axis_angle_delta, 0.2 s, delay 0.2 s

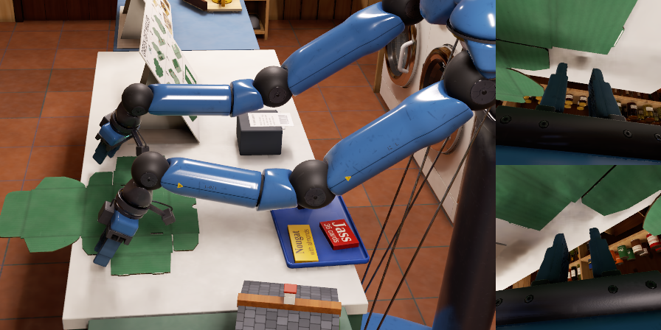R 792 -256 36, 41 -34 -85, 64 77 0, 30. L 779 150 35, 47 0 -88, 0 100 0, 30. Base. Camera 661 1436 1017, -12 -85 -51, -99 12 3

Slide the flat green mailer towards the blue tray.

right position: -0.1 0.2 -1.9; rotation: 0.58 0.81 0.12 0.4
left position: -0.1 0.0 -2.0
base: 0.0 0.0 0.0
